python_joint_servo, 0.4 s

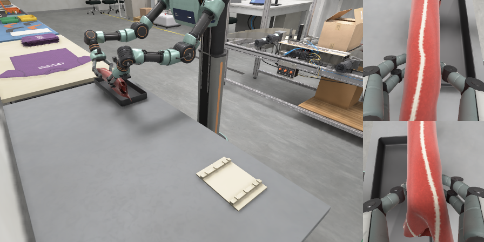R joints 45 0 50 40 -96 -1, 626 -82 133, -5 64 -76, 100 9 1, 43, tips 0 -29 145, 12 33 147, -12 28 146. L joints 35 0 67 41 -96 12, 611 90 134, 6 -64 -76, -100 -9 0, 41, tips 0 29 145, 12 -32 146, -12 -26 146. Torso joints 777. Base. Camera 937 1248 620, -45 -71 -54, -84 54 -1
right.servo_j([0.780, -0.008, 0.874, 0.698, -1.678, -0.018])
right.gripper.move(0.043)
right.move_thumb(0.000, -0.029, 0.145)
right.move_index(0.012, 0.033, 0.147)
right.move_middle(-0.012, 0.028, 0.146)
left.servo_j([0.606, 0.006, 1.173, 0.708, -1.668, 0.202])
left.gripper.move(0.041)
left.move_thumb(0.000, 0.029, 0.145)
left.move_index(0.012, -0.032, 0.146)
left.move_middle(-0.012, -0.026, 0.146)
torso.move(0.777)
base.move(0.000, 0.000, 0.000)

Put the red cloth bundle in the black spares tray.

right.servo_j([0.794, 0.114, 0.775, 0.768, -1.682, -0.124])
right.gripper.move(0.028)
right.move_thumb(0.000, -0.002, 0.135)
right.move_index(0.012, 0.007, 0.140)
right.move_middle(-0.012, 0.008, 0.140)
left.servo_j([0.611, -0.132, 1.087, 0.582, -1.585, 0.202])
left.gripper.move(0.026)
left.move_thumb(0.000, 0.002, 0.135)
left.move_index(0.012, -0.007, 0.139)
left.move_middle(-0.012, -0.008, 0.140)
